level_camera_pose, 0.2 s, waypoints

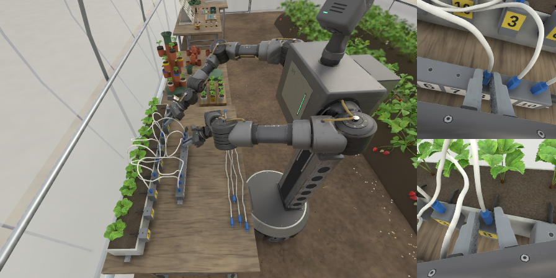R -284 762 811, -74 58 -35, -43 0 90, 23. L -166 823 695, -81 58 -1, -1 0 100, 12. Base. Camera 884, -3 75 66, 100 4 0
R429690453426558465457500590023 L458706424419558499499500600012 B500500500

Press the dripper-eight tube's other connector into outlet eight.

R428691453427558465457500590023 L458707424419559499500500600000
